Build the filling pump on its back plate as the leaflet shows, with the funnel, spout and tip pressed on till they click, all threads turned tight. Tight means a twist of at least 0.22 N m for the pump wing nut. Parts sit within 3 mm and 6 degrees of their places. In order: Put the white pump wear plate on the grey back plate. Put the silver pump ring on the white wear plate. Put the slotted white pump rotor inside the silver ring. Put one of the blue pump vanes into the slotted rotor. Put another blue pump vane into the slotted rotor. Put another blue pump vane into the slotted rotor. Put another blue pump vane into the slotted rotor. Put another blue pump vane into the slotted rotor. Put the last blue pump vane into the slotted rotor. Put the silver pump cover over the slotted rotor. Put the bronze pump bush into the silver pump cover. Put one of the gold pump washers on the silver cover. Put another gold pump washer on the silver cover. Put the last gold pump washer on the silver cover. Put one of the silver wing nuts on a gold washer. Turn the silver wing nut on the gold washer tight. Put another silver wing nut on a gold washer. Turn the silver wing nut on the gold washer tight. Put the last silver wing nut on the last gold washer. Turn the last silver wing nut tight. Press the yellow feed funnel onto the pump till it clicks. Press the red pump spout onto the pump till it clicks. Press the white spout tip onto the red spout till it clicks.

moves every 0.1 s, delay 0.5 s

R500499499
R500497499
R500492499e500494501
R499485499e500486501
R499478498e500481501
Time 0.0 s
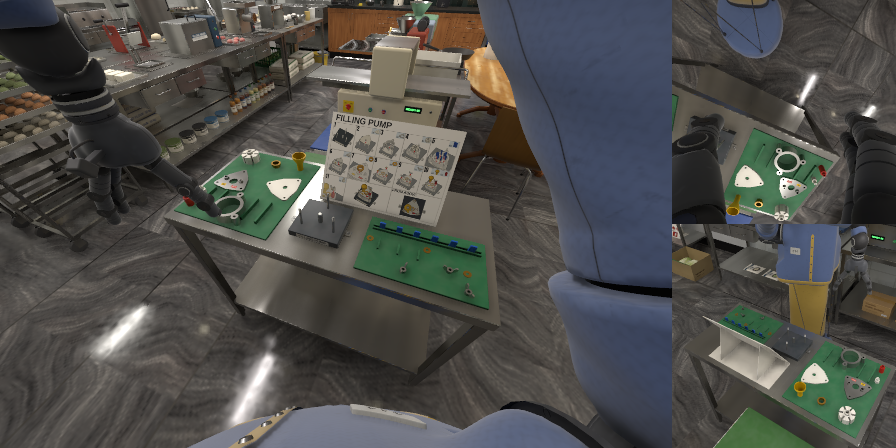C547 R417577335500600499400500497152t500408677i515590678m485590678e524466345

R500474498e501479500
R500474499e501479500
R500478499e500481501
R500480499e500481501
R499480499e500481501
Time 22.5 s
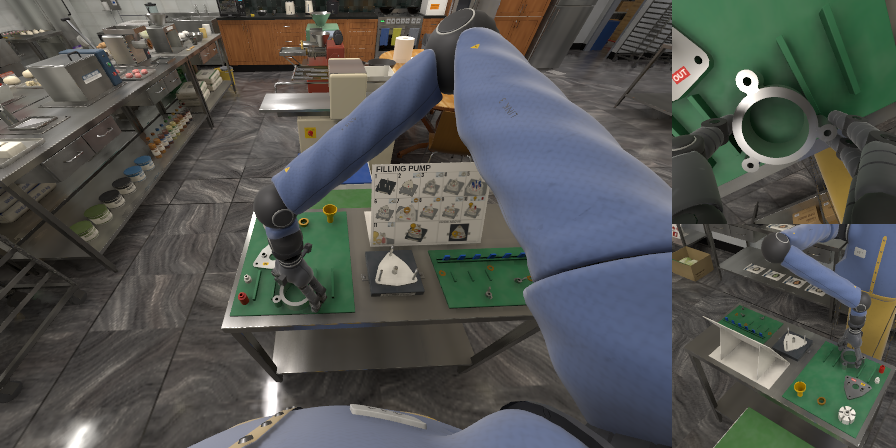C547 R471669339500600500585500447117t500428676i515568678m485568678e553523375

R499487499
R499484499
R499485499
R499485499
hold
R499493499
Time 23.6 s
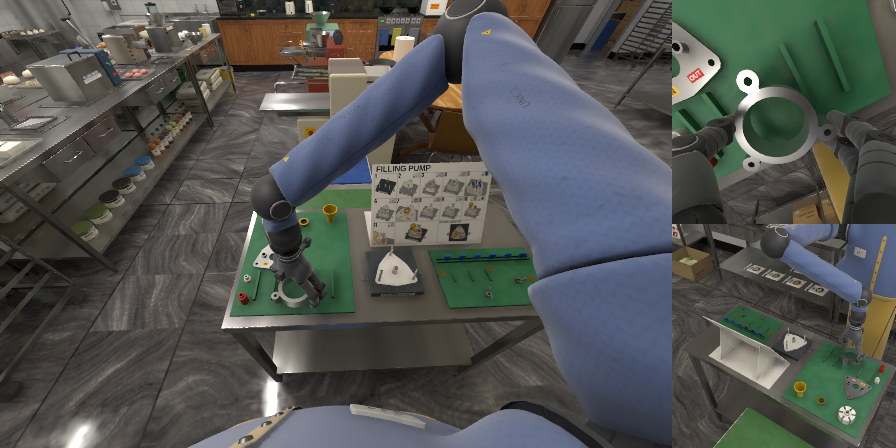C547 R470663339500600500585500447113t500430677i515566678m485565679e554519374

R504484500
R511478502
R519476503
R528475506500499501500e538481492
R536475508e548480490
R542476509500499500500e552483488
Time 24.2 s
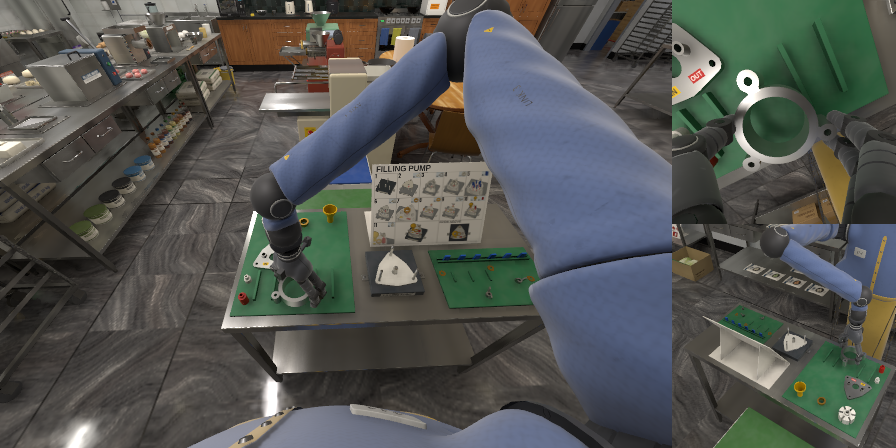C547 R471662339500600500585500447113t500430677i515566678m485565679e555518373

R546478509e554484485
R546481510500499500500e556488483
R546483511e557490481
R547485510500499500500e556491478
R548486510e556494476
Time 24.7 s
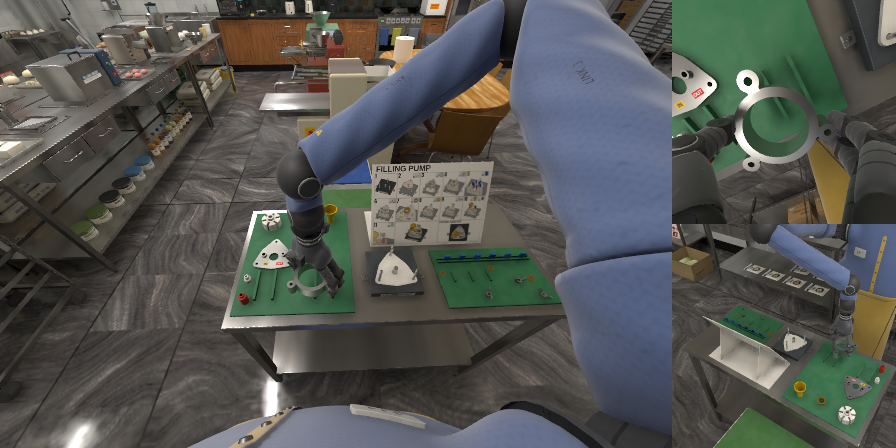C547 R486651342500600500586500448113t500430677i515566678m485565679e571509370

R547488510500499500500e555497474
R547490510500498500500e552499472
R546492510e550501471
R545494509e546503472
R539497508501499499500e543512476
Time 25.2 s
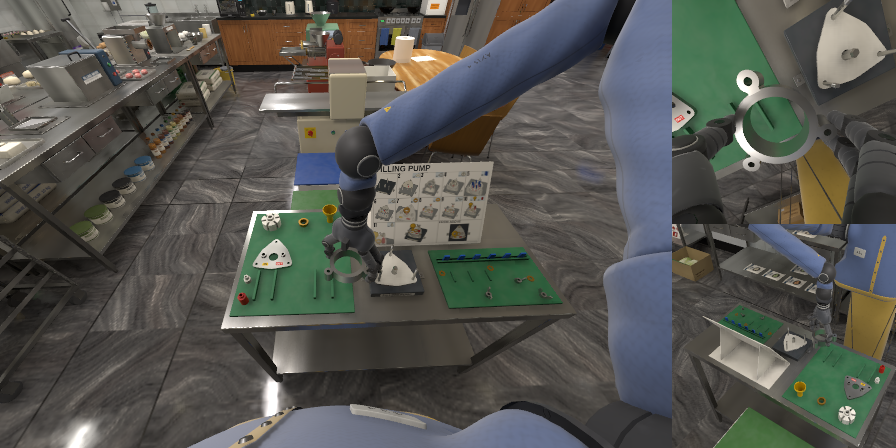C547 R512643348499600500587501450113t500430677i515566678m485565679e601502360

R533501507e541526480
R525504506
R518505504500500500500
R509505501
R503504499
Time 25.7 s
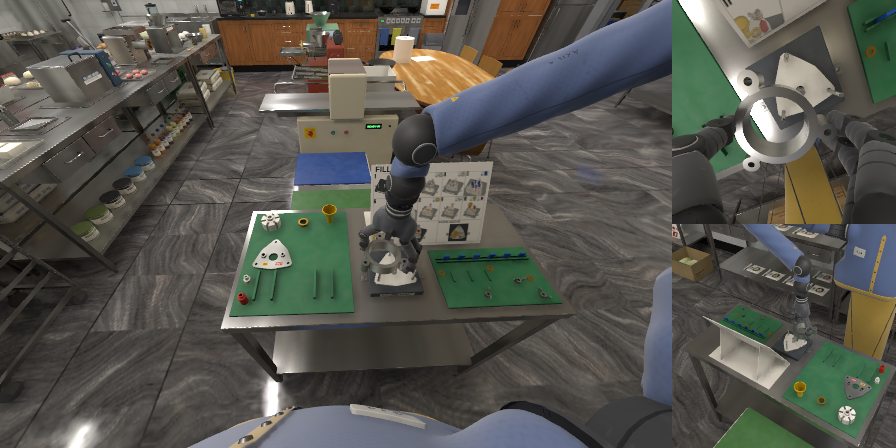C547 R537642354499600500588501452113t500431677i515566678m485565679e629502346

hold
R499496499
R499495499
hold
hold
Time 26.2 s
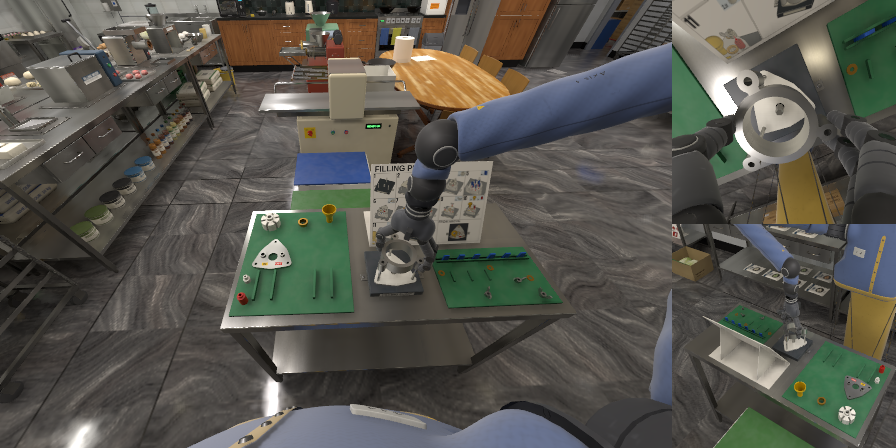C547 R548646357500600500588500453113t500431677i515566678m485565679e642511339

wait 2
R498498499
R498500500
R498500500
R498499499
R499500499
R499501499
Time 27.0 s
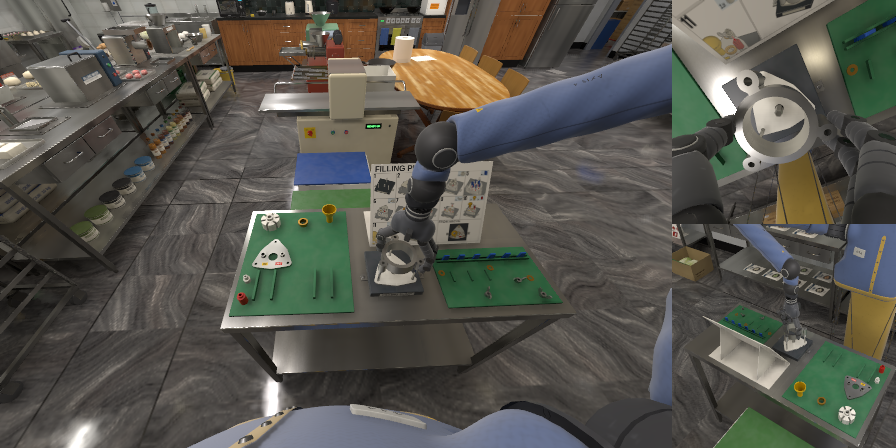C547 R549647357500600500588500453113t500431677i515566678m485565679e643511339

R499503499
R499505499
R499504499
R499501499e506511498
hold
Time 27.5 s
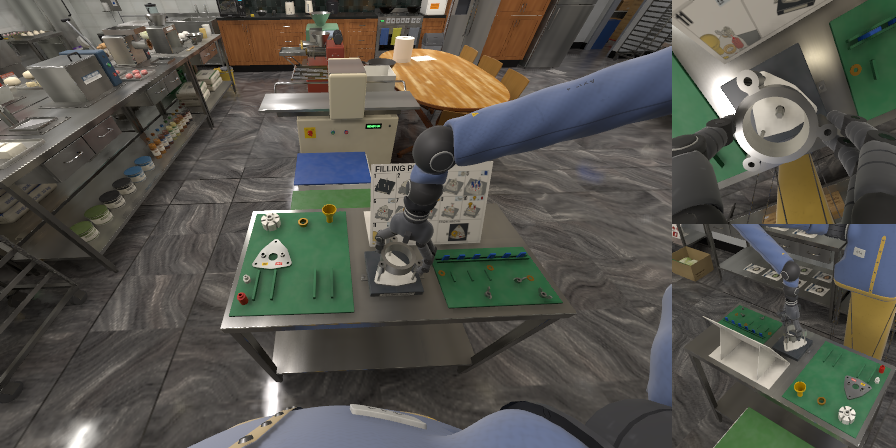C547 R548649357500600500588500453113t500431677i515566678m485565679e642513340

hold
hold
hold
hold
R498498499
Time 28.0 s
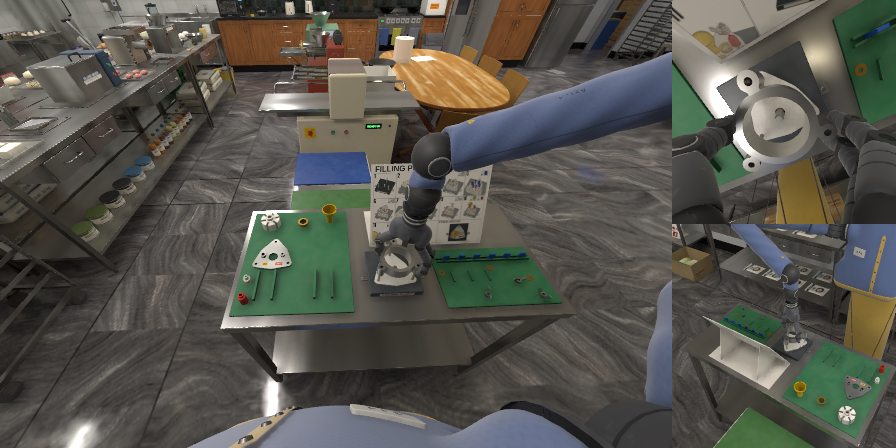C547 R548653357500600500588500453113t500431677i515567678m485565678e643517342

R498497500
R498497499
R498497498
R499497498
R500497498
R500496500
hold
R498496500
hold
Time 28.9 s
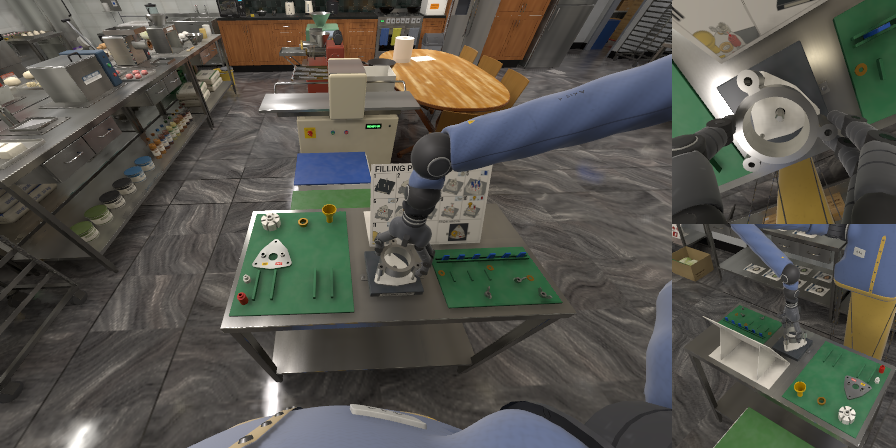C547 R548653357500600500588500453113t500431677i515567678m485565678e643517342

hold
R499496499
hold
hold
hold
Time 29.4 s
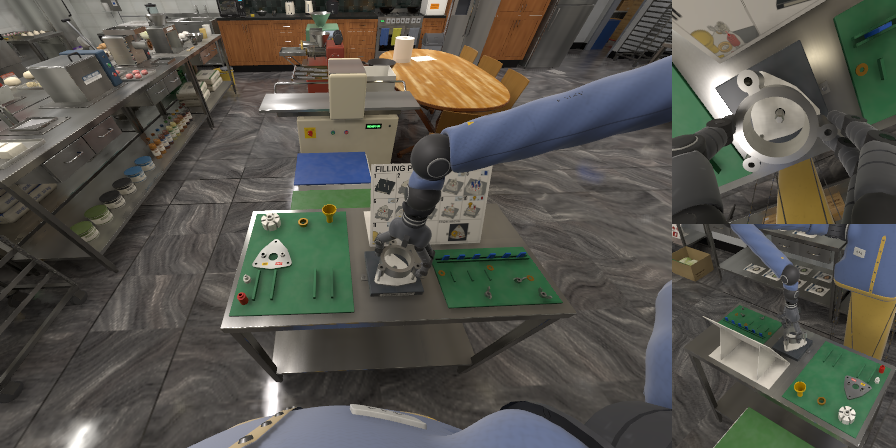C547 R548653357500600500588500453113t500431677i515567678m485565678e643518342

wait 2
R499502499
R499509499
R499514499
R499515499
R499512499
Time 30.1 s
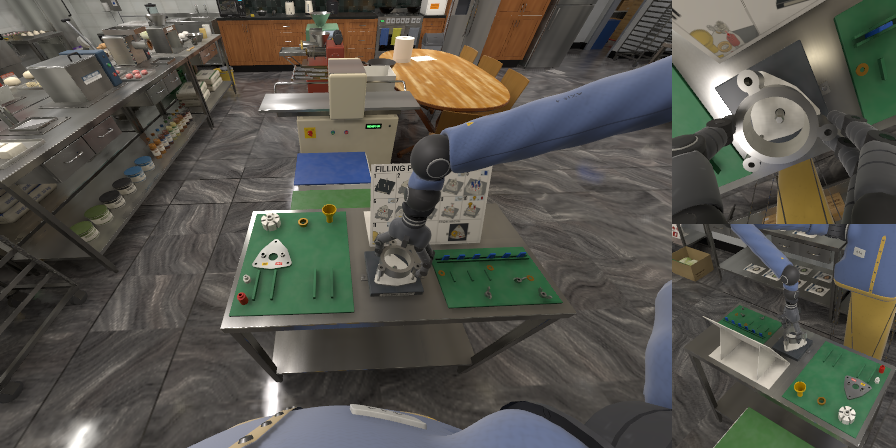C547 R548654357500600500588500453113t500431677i515567678m485565678e643518342

R499506499
R499500499
hold
hold
R499499499t500524500i500479500m500482500
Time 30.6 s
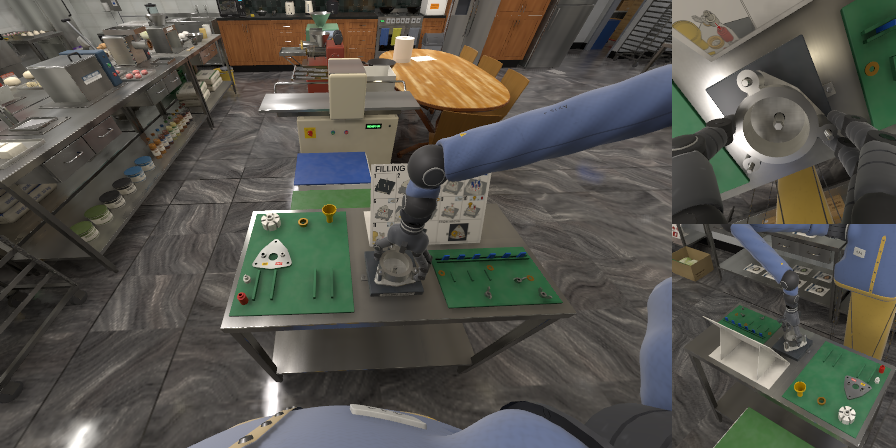C547 R548661357500600500588500453113t500431677i515567678m485565678e642523344

Rt500508501i500493501m500494501
R499499499t500499500i500501500m500501500
Rt500498500i500502500m500502500
Rt500497500i500503500m500503500
Rt500496500i500503500m500504500
Rt500496500i500505500m500506500
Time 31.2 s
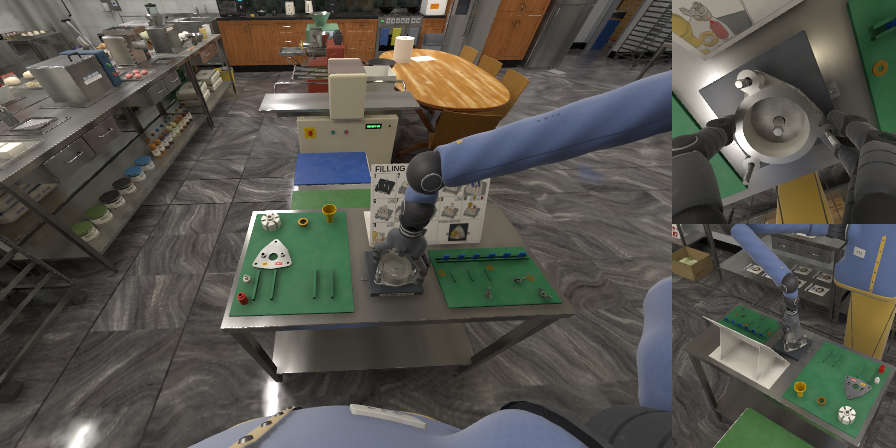C547 R548664357500600500588500453113t500430677i515567678m485565678e642526345

Rt500498500i500505500m500506500
Ri500501500m500503500
hold
R499497499
R499493499t500501500m500499500
R499487499e502491496
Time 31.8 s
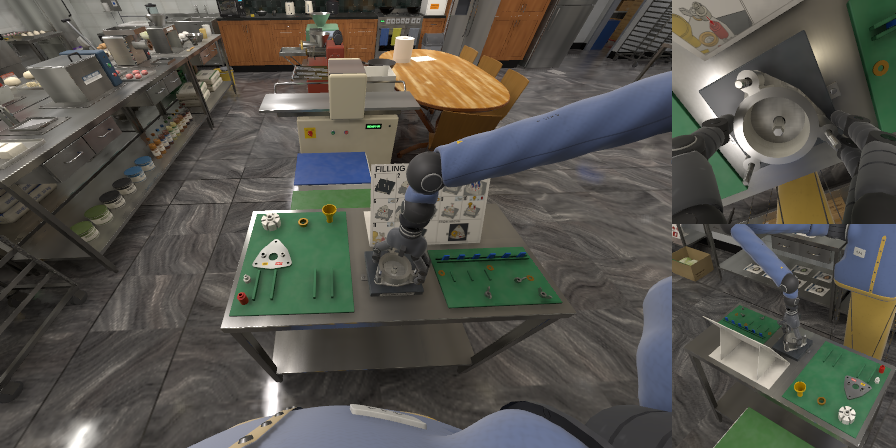C547 R548664357500600500588500453124t500425677i515572678m485571678e642526345

R499479499
R498474499
R499475499
R499478499
R499483499
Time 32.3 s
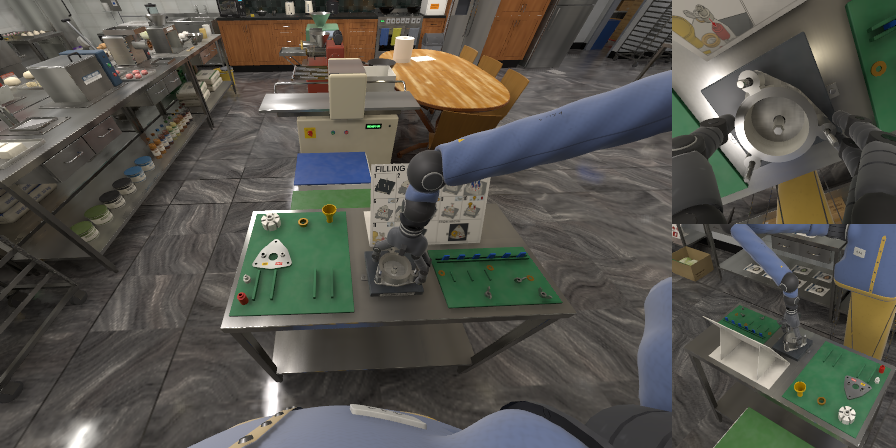C547 R548662357499600500588501453126t500425677i515574678m485574678e642525344

R499489499
R498494499
hold
R499499499
hold
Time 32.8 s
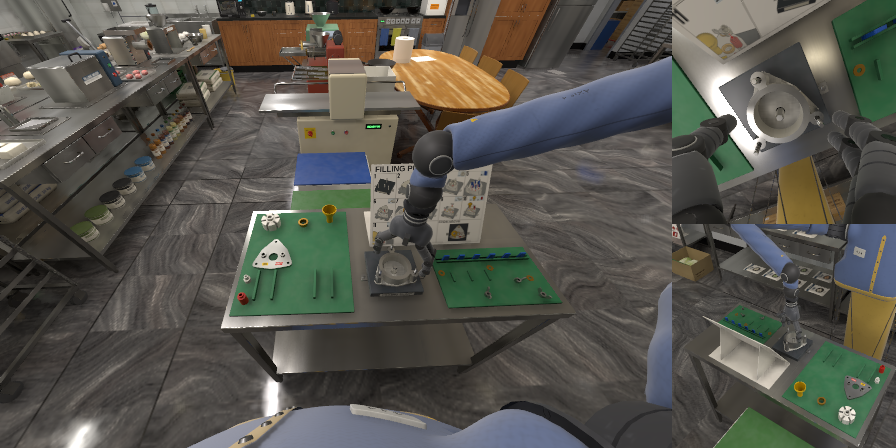C547 R548650358499600500588501453126t500425677i515574678m485573678e644518341

hold
Rt500497500i500502500m500503500
Rt500491501i500508501m500508501
Rt500487501i500512501m500513500
Rt500487500i500513500m500513500
Ri500509499
Rt500496499
Ri500501500m500501500
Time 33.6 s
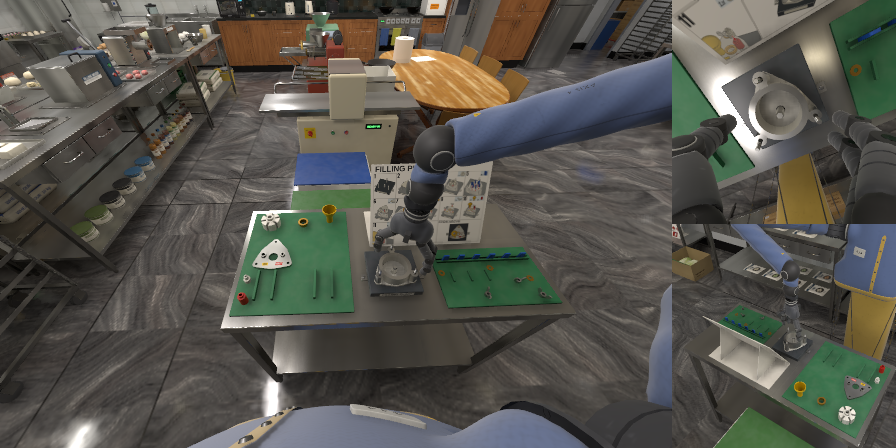C547 R548649357500600500588501453127t500425677i515574678m485574678e644516340

hold
R498498499t500504500i500495500m500496500
R495494501t500512500i500488500m500488500e498495500
R490490504t500512500i500488500
R481489508500502500500t500510499i500489499m500490499
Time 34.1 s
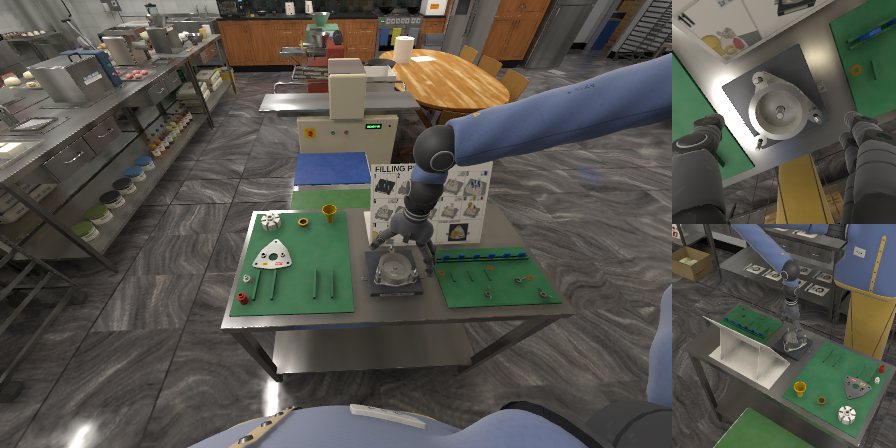C547 R548649357500600500588500453152t500408677i515590678m485590679e644516340

R472490513500503500500t500507499i500489499m500490499
R463493518500504500500t500506500i500489500m500490500
R456496521500505500500t500506500i500487500m500489500e460497525
R452498522500505500500t500507500i500487500m500488500e455498526
R450498523500506500500t500508500i500488500m500489500e455501525
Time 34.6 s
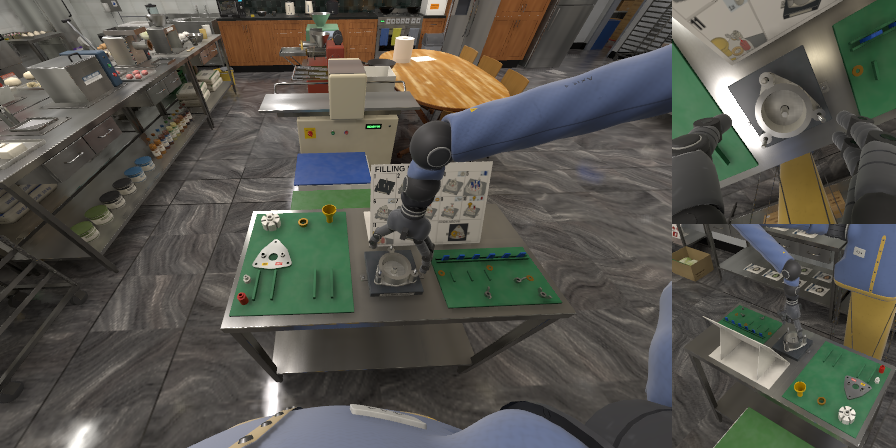C547 R545646359499600500588501452136t500420677i515578678m485579679e642514341

R451500523501507500500t500508500i500487500m500489500e458504523
R452501523501506500500t500508500i500487498m500488500e458505521
R452502523501506501500t500509500i500488493m500488499e457508519
R452503524501507501500t500509500i500487486m500488493e456511518
R452504524500507500500t500510500i500488485m500488487e456512517
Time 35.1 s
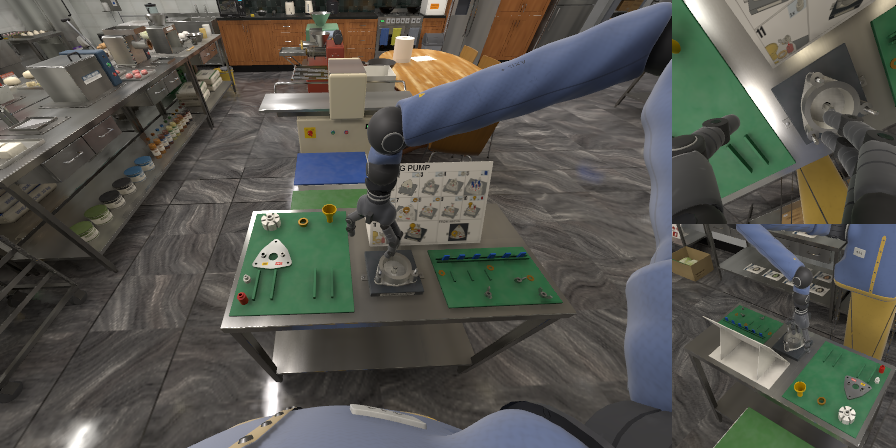C547 R524644370500600499583500445107t500431677i515559678m485562678e622511354

R451505523501506500500t500509500i500489490m500488484e455512515
R451505523501506501500t500512493i500497496m500489489e456511512
R451505523501506501500t500512488i500498499m500496495
R452506523501507500500t500512484i500497499m500498498
R452506523501507500500t500511488m500497499
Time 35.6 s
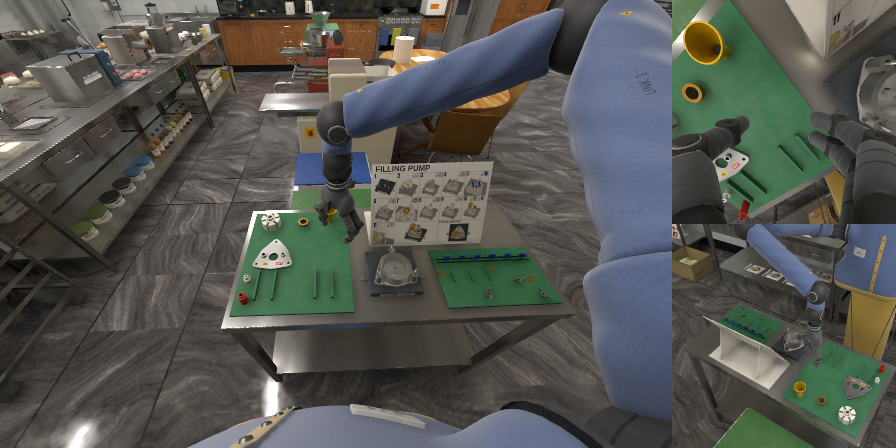C547 R497646384500600499576499434074t500444677i515538667m485543674e596513366

R452507523501506500500t500508495i500499499m500499499
R453508523501506501500t500501504i500495499m500494499
R453509523502506501500t500494504i500499500m500498500e451516502
R456510522502505500500t500500498e449514499
R460510520501505500500
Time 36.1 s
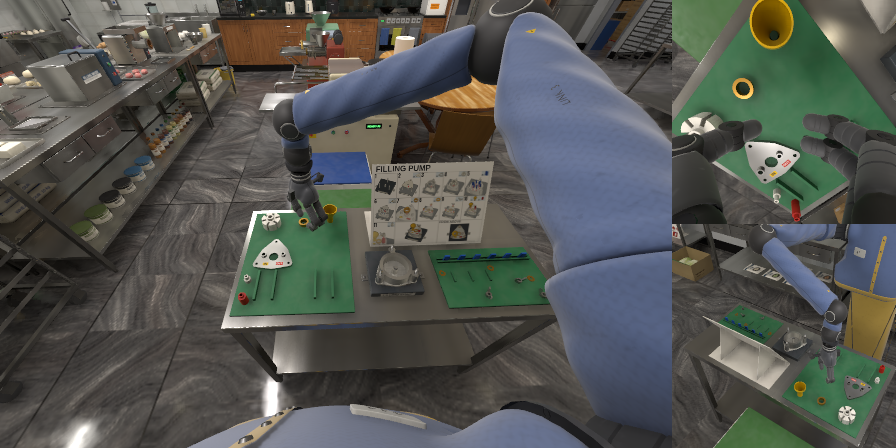C547 R471650398501600498567498426045t500463662i515530660m485531660e570519373

R465510517501504500500
R472510513502503501500t500503498
R479509509t500503499m500501500
R488508506501501500500t500502500
R494507503
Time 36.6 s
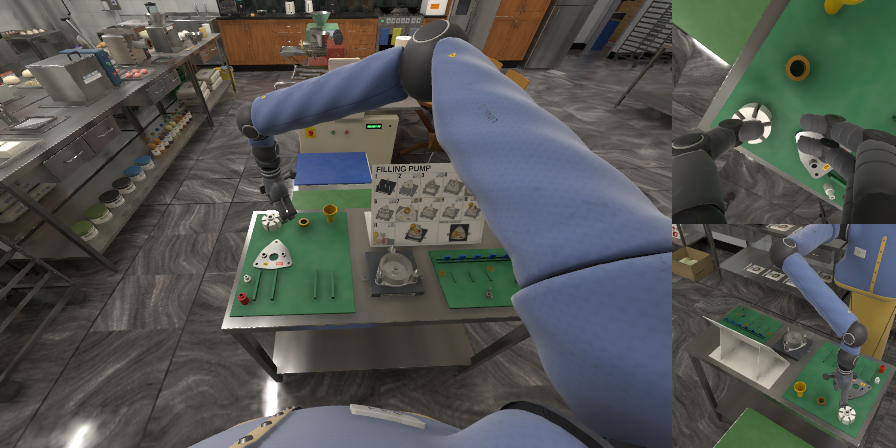C547 R447655410501600498558498419039t500466661i515528660m485528660e543527374

hold
hold
hold
R500499499
hold
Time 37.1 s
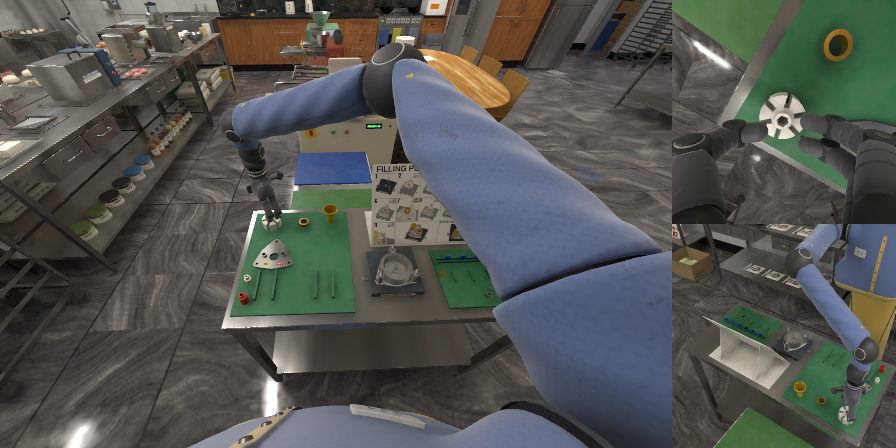C547 R435661417501600499555499416036t500470658i515528660m485528660e527534373

hold
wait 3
R501499499
hold
hold
hold
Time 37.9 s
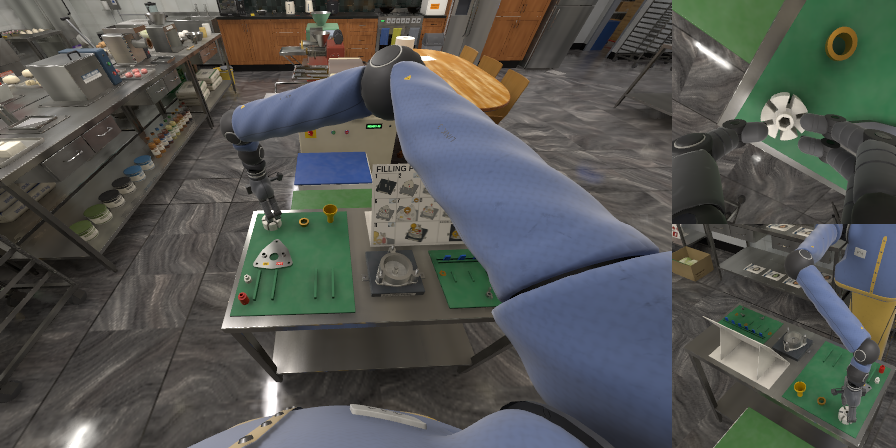C547 R435661417500600499555499416036t500470659i515528660m485529660e526535373

R500504498
R501509498500499500500
R501511499
R500510499
R499508499
R499505499
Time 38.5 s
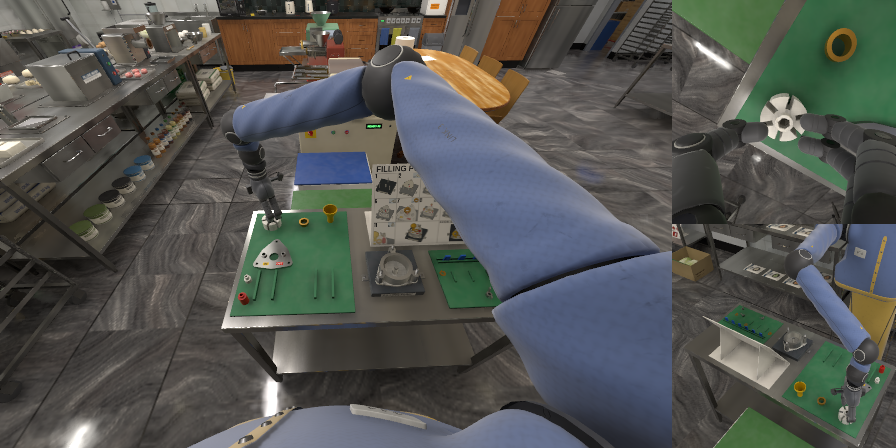C547 R435661417500600499555499416036t500470659i515528660m485529660e527535373

hold
hold
R500499499t500504500i500496500m500496500
Rt500505500i500495500m500495500
hold
